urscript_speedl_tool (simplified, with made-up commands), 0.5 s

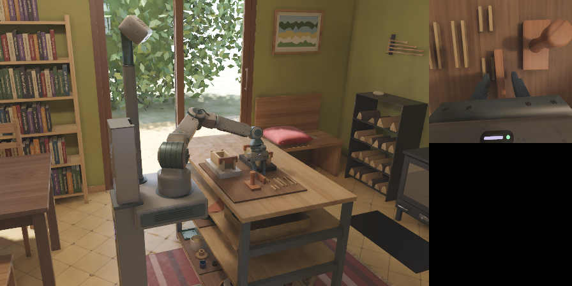R 257 812 1871, 13 95 -28, -92 0 -40, 42. Base. Camera 863, 0 32 95, 100 -1 0

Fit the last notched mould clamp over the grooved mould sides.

speedl(in_tool([-0.001, 0.000, 0.003, 0.00, 0.00, 0.00]), a=5)
rq_move(244)
set_base([0.000, 0.000, 0.000])
